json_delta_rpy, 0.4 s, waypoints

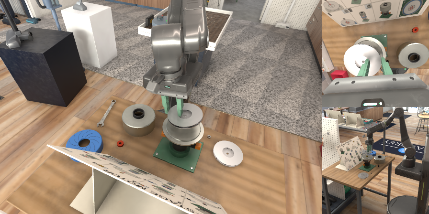R 480 166 200, 0 17 -98, 1 -98 -17, 33. Base. Camera 884 291 614, -67 -28 -69, -42 91 4

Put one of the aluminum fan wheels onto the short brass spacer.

{"arm": {"position": {"x": 0.1, "y": 0.3, "z": -9.6}, "rotation": {"roll": -1.6, "pitch": 0.1, "yaw": 0.1}, "grip": 0.00}, "base": {"forward": 0.0, "left": 0.1, "turn_left": 0.0}}
